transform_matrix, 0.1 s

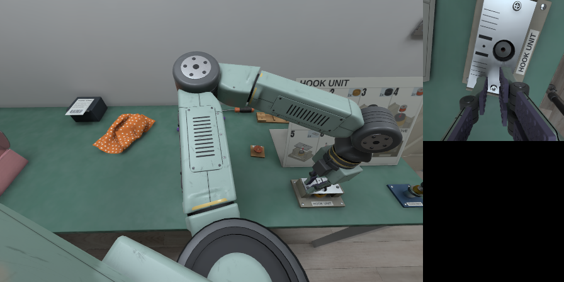R 552 -178 847, 0 0 -100, -80 -61 0, 14. Base. Head 22 50. Camera 227 29 1323, 60 24 -77, 37 -93 0
matrix: 0.605 -0.796 0.001 0.552 -0.796 -0.605 0.005 -0.178 -0.003 -0.004 -1.000 0.847; gripper: 0.014
base: 0.000 0.000 0.000
head: 0.384 0.872

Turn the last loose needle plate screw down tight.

matrix: 0.920 -0.392 0.001 0.554 -0.392 -0.920 0.000 -0.175 0.001 0.000 -1.000 0.847
head: 0.383 0.872
